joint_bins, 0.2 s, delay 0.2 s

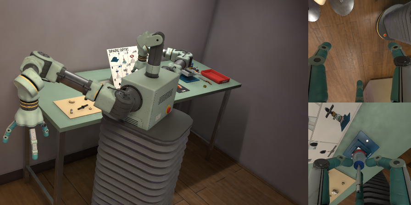R joints 115 88 -115 102 -124 110 -10, 362 -544 107, 0 0 -100, -98 21 0, 33, tips 0 -25 132, 21 11 132, -21 12 132. L joints 108 19 70 111 28 119 95, 187 578 258, 0 0 -100, 0 -100 0, 142, tips 0 82 147, 71 -41 147, -71 -41 147. Torso joints 379. Base. Camera -564 1287 987, 35 -82 -45, -87 -46 18

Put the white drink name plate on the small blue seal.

133 128 133 128 123 142 121 64 128 128 128 128 128 128 128 128 128 128 128 128 128 128 128 128 255 128 128 128 128 128 128 128 128 128 128 128 128 128
